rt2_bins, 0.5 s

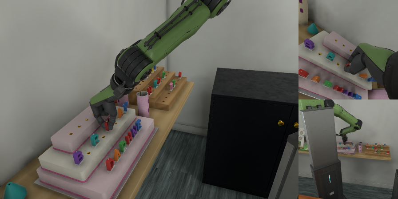R 288 -441 107, 0 0 -100, 68 -73 0, 1, tips 15 35 125, 16 56 126, 7 45 65, -11 42 57. Base. Camera 366 104 478, -33 -81 -48, -92 40 -4

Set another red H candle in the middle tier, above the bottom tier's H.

0 128 128 139 126 128 128 226 128 120 129 127 137 129 128 128 130 128 127 131 128 128 128
